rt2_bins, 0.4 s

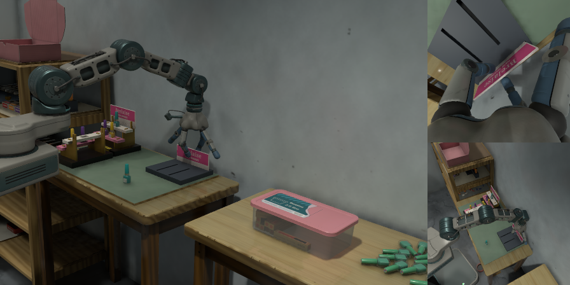R 681 -246 79, 0 0 -100, 97 -24 0, 25, tips 0 -23 157, 124 0 138, 0 22 157, -124 0 139. Camera -843 -1136 635, 85 45 -28, 48 -88 4

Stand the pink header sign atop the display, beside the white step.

0 128 128 127 128 128 128 227 128 132 128 128 128 128 128 125 128 128 128 128
